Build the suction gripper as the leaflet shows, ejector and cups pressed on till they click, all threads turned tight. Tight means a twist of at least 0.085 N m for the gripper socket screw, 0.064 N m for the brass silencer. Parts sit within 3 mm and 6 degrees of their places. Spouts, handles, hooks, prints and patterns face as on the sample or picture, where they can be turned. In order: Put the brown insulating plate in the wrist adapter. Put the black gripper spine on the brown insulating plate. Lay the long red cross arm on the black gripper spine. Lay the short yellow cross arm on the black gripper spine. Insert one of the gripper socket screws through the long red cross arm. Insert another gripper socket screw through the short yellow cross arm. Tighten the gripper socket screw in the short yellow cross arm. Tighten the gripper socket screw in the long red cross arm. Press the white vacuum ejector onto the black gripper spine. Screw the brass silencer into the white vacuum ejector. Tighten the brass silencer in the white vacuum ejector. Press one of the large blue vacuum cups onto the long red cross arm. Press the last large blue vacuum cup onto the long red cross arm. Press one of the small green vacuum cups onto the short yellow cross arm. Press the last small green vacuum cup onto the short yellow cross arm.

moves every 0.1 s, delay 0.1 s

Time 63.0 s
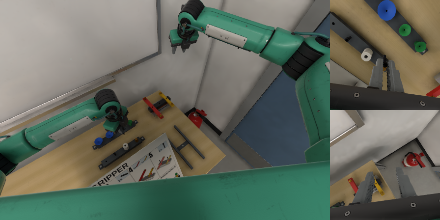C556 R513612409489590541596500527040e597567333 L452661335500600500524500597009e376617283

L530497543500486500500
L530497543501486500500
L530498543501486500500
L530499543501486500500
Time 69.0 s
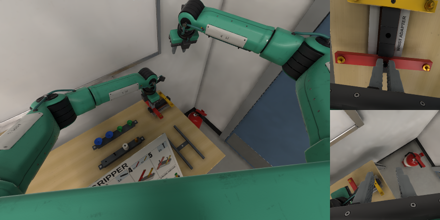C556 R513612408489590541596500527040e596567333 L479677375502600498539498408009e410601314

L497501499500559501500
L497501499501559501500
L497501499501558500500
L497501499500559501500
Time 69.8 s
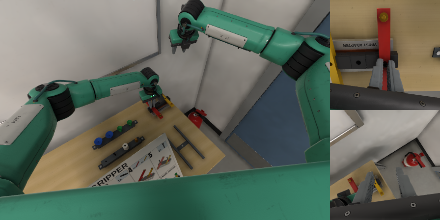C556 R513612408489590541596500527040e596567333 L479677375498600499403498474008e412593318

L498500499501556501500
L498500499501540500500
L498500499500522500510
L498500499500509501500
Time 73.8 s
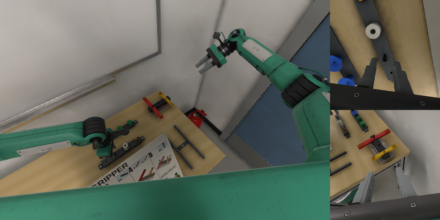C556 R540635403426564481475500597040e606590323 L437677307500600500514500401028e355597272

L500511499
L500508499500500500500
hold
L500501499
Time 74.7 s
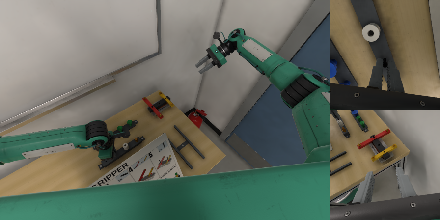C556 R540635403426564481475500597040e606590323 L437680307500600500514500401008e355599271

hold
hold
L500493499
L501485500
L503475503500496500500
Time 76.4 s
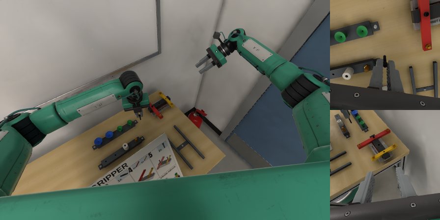C556 R540635403426564481475500597040e606590323 L470658351500600499591500542008e392610301

L531500542501449500500
L531501543501449500500
L531502543501448500500
L531504543501448500500
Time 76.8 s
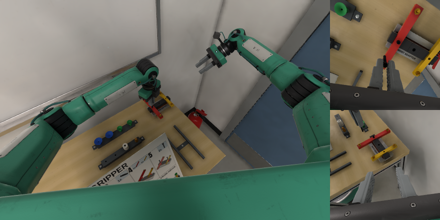C556 R540635402426564481475500597040e606590323 L483659370500600499537501593008e413612309

L530505542501450501500
L528506539501456501500
L525507535502465500500
L516508525502479500500
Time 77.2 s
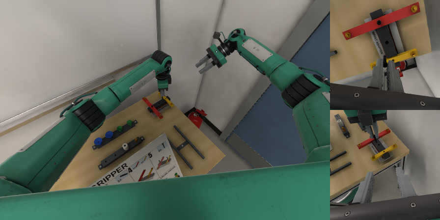C556 R540635402426564481475500597040e606590323 L496662386500600499474501597008e436607314

L508507514502492500500
L501505506501498500500
hold
hold
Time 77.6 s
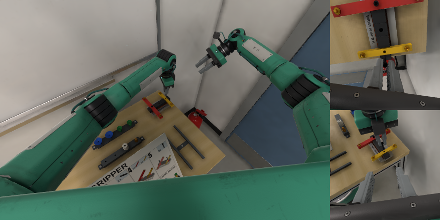C556 R540635402426564481475500597040e606590323 L498664390500600499467500594008e443605315

hold
hold
L499500497501500501500
L500501496502500502500
L499502497
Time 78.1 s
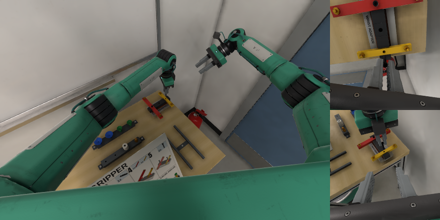C556 R540635402426564481475500597040e606590323 L498665390499600500467499594008e442605315

L499503498
L499504499
L499505499
L499504498
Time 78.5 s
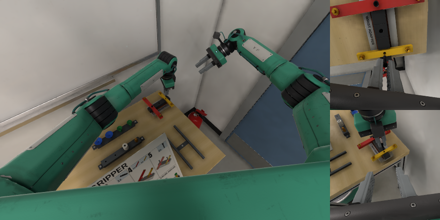C556 R540635402426564481475500597040e606590323 L498667390498600501467498594008e443606315

L499504498
L499504498
L499504498
L499504499
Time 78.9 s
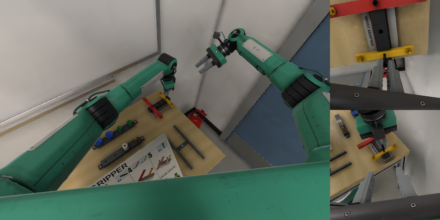C556 R540635402426564481475500597040e606590323 L498669390498600501467498594008e443607314

L499504499
L499504499
L499504498
L499504498
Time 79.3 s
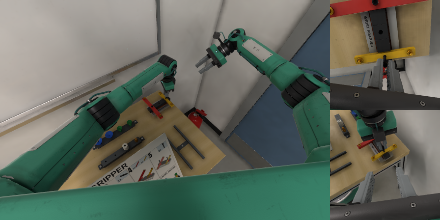C556 R540635402426564481475500597040e606590323 L498671390498600501467498594008e444607314

L499504498
L499504499
L499504499
L499504498
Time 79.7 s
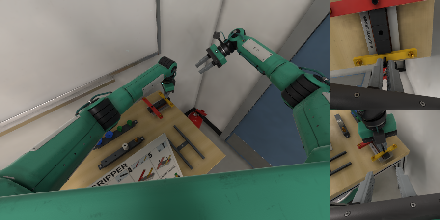C556 R540635402426564481475500597040e606590323 L498674390498600501467498594008e445607314

L499504498
L499504498
L499504499
L499504499
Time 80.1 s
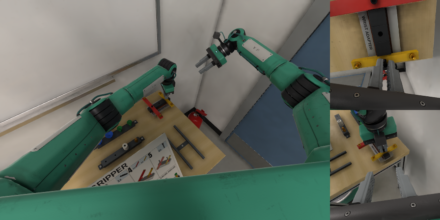C556 R540635402426564481475500597040e606590323 L498676390498600501467498594008e446608313

L499503498
L500501498
L499500498
hold
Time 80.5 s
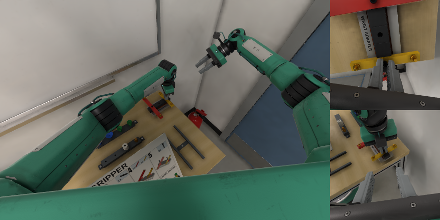C556 R540635402426564481475500597040e606590323 L498677390498600501467498594008e446608313

hold
L499500498500524500500
L500499498500548500500
L499499499501558500500
L499500499501559500500
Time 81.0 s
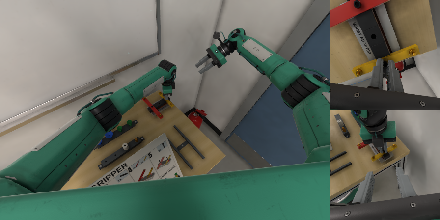C556 R540635402426564481475500597040e606590323 L499677390499600502510498599008e444607314

L499500499501559500500
L499500499501559500500
L499500500501559500500
L499500500501559500500
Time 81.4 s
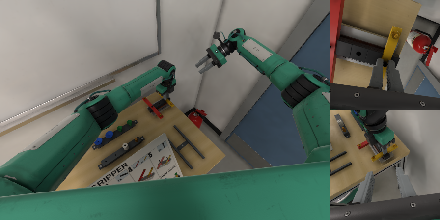C556 R540635403426564481475500597040e606590323 L498677390501600502588498547008e442605316

L499500500501559500500e505496501
L500500499501559500500
L500500499501559500500
L500500499501559500500
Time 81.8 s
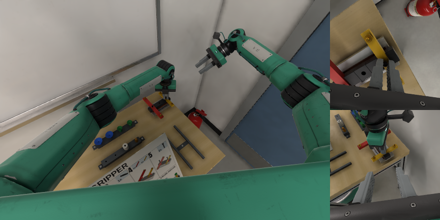C556 R540635403426564481475500597040e606590323 L498678390502600501597498474008e442603316

L500500499501559500500
L500500499501559500500
L501500499501559500500
L501500499500559500500
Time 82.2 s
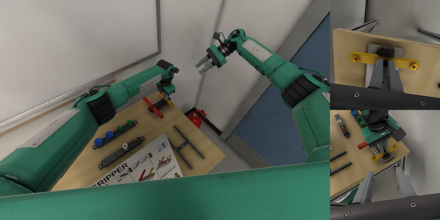C556 R540635403426564481475500597040e606590323 L498678390502600499543498410008e443600318

L501500498500559500500
L501500498501559500500
L500500498500559500500
L500500497500559500500
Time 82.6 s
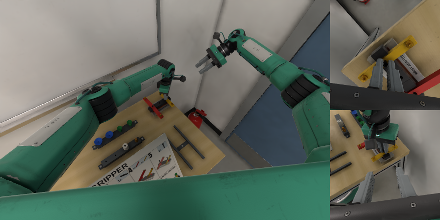C556 R540635402426564481475500597040e606590323 L498678390501600498459499409008e445598318

L500500497500559500500
L500499497500559501500e508500498
L500499497500559501500
L499499497500556500500
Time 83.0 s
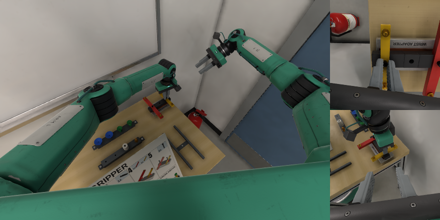C556 R540635402426564481475500597040e606590323 L499677390499600498404498471008e445597318

L499499497500540500500
L498499497500521500510
L498499497500509500500
hold
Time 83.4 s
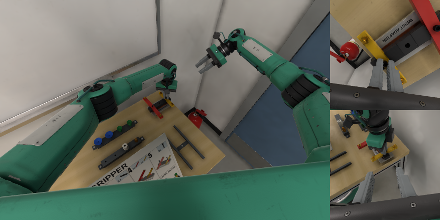C556 R540635402426564481475500597040e606590323 L499678390498600499402499521018e444597319

hold
hold
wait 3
L499498497
hold
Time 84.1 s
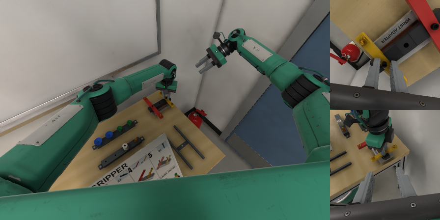C556 R540635402426564481475500597040e606590323 L499678390498600499402498522018e444597319

L498498498
hold
hold
L499499498500476500504
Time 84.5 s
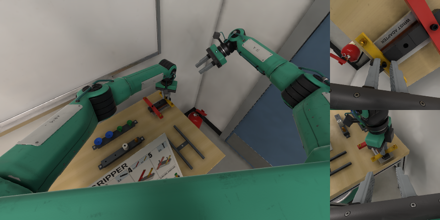C556 R540635402426564481475500597040e606590323 L498677390498600499402498522018e444597319

L499499498500451500500
L499499498500441500500
L499498498500441499500
L500498498500441499500
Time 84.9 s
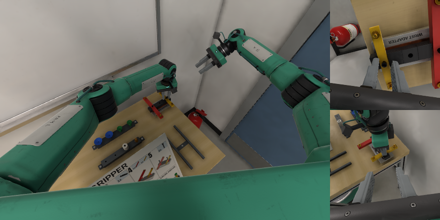C556 R540635402426564481475500597040e606590323 L498677390499600498410498457022e444597318

L499498498500440500500
L499499498501440500500
L499498498501441500500e502506497
L499498498500441500500
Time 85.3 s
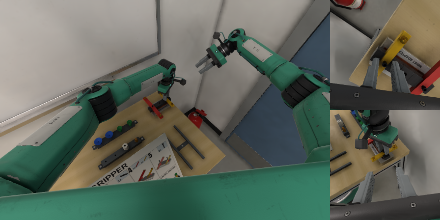C556 R540635402426564481475500597040e606590323 L499677390500600499475499403022e443599318

L499499498500440499500
L499499498501440500500
L499498499500441500500
L500498498500441500500
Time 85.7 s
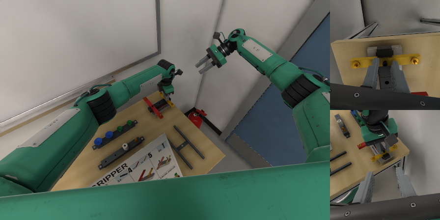C556 R540635402426564481475500597040e606590323 L499677390501600500558499419022e443601317

L500499498500440500500
L499499498500441500500e507506496
L499499498500441500500
L499499498500440500500
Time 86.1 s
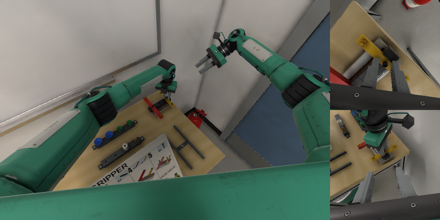C556 R540635402426564481475500597040e606590323 L499677390501600500600499492022e443604316

L499498499500440500500
L499498498500441500500
L499499498500441500500
L499499498500440499500
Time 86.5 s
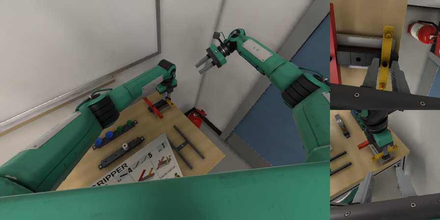C556 R540635402426564481475500597040e606590323 L499677390500600500570500572022e445605315

L499498498500441499500
L499498499500441499500
L499498499500444500500e512503497
L499499498499462500500
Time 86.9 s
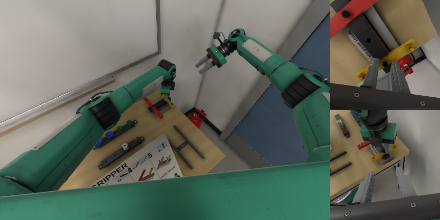C556 R540635402426564481475500597040e606590323 L499677390500600501490499600022e446607314

L500499497499482500500
L499498498500494500500
hold
L498499499
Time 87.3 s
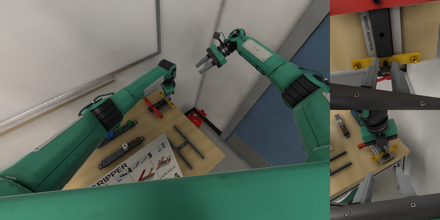C556 R540635402426564481475500597040e606590323 L499677390500600500465500594022e447608313

hold
hold
L499499498501500500496
L499500498501500500478
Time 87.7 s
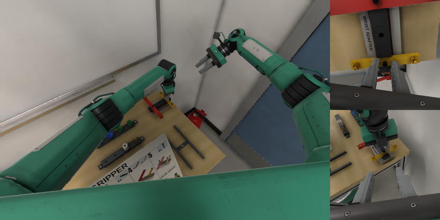C556 R540635402426564481475500597040e606590323 L499677390500600500465500594022e447608313

hold
hold
hold
L499500499500504500500
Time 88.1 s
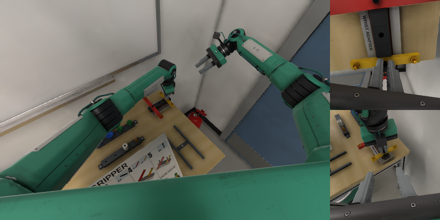C556 R540635402426564481475500597040e606590323 L499677390500600500465499594008e447608313

L499500499500524500500
L499500499500546500500
L498501499500557500500
L498501499500559500500
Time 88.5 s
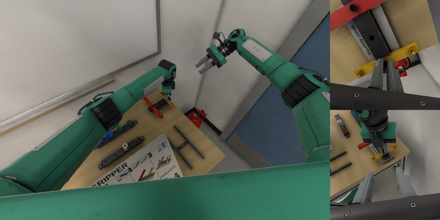C556 R540635403426564481475500597040e606590323 L499677390500600500519500598008e446606315

L498501499501559500500
L498501499501559500500
L499501499501559501500
L499501499501559501500
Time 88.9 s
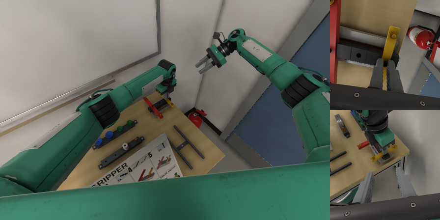C556 R540635403426564481475500597040e606590323 L499677390500600500587500549008e445604316

L499501499501559500500
L499501499500560500500
L499501499500560500500e506498500
L499501499501560500500
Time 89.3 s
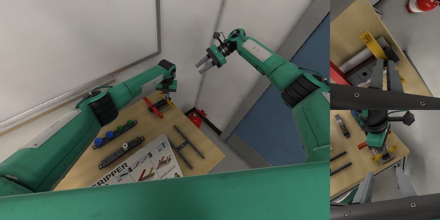C556 R540635403426564481475500597040e606590323 L499677390500600500590500456008e444602317

L499501499501559500500
L499501499501559500500
L499501499500559500500
L500501499500560500500
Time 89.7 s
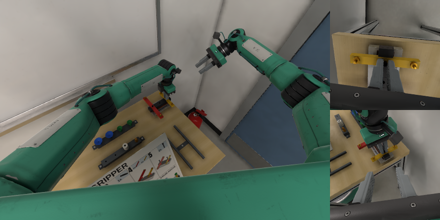C556 R540635403426564481475500597040e606590323 L499677390500600500535500406008e444600318

L500501498501560500500
L500501498501559500500
L500501498501559500500
L500501498500559501500
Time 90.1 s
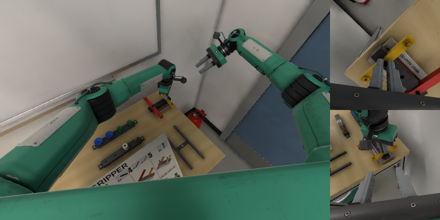C556 R540635402426564481475500597040e606590323 L499677390500600500452500412008e443599318

L499500498500560501500
L499500498500560500500
L499500498500560500500
L499500497500556500500
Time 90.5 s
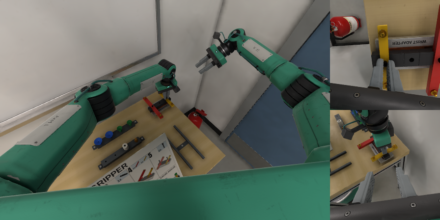C556 R540635402426564481475500597040e606590323 L499677390500600500402500481008e443597319

L499500497500540500500
L499500497500522500510
L499500497500509500500
hold
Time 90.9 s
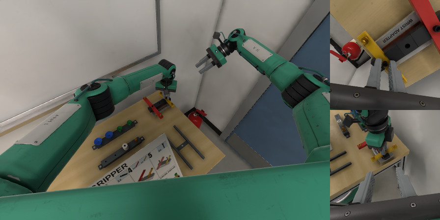C556 R540635402426564481475500597040e606590323 L499678390500600500402500520018e443596319

hold
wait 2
L499498499500476500500e507505496
L499498499500452500500
L499499497500442500500
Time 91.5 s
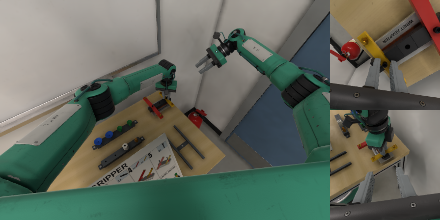C556 R540635402426564481475500597040e606590323 L499678390500600500401500487018e443598318

L499499498500440500500
L499499498500440499500
L499499498501441499500
L498498499500441500500
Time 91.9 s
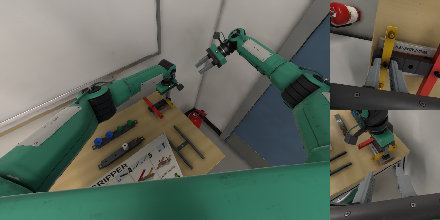C556 R540635402426564481475500597040e606590323 L499678390500600500446500416018e443599318

L499498499500441500500
L500499498500441500500
L499499498500441499500
L499499498500440499500
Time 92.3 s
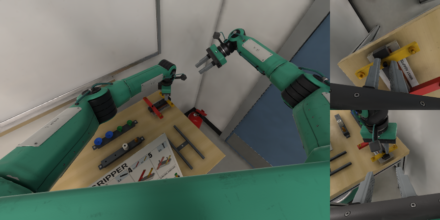C556 R540635402426564481475500597040e606590323 L499678390500600500519500402018e444600317

L498499498500440500500e508505497
L499498498500441500500
L499498498500441500500
L499499498500441500500
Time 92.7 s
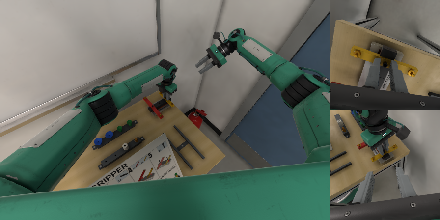C556 R540635402426564481475500597040e606590323 L499677390500600500587500451018e444602316

L499499498500441499500
L499499499501441499500
L498498499500440500500
L499498498500440500500e510504497
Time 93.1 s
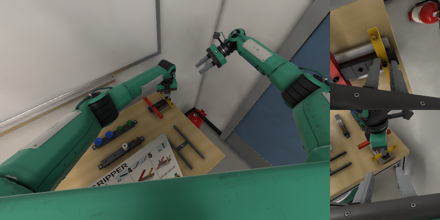C556 R540635402426564481475500597040e606590323 L499678390500600500589500546018e444603316

L499499498500441500500
L500499498500441499500
L499498499500441499500
L499499498500441500500
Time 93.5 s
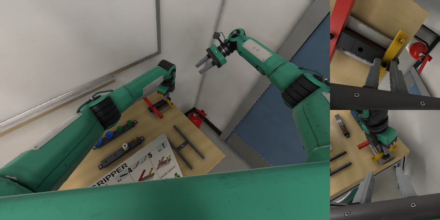C556 R540635402426564481475500597040e606590323 L499678390500600500533500594018e445606314

L499499498500444500500
L500499498500462500500
L499498498500482499482
L498498498500494500500
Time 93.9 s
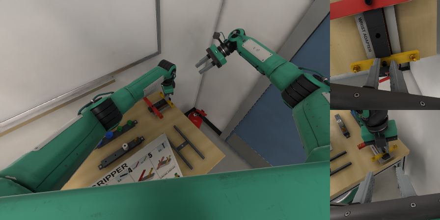C556 R540635402426564481475500597040e606590323 L499678390500600500466500594009e446607314

hold
L498499499
L498499499500504500500
L498499499500525500500
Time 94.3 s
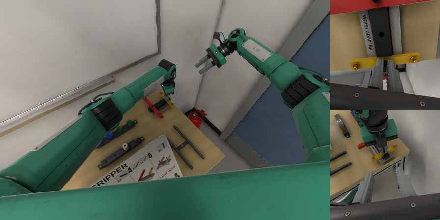C556 R540635402426564481475500597040e606590323 L499678390500600500466500594008e447607314

L498499499501547500500
L498500499501557500500
L498500499501559500500e503497502
L499500499501560501500
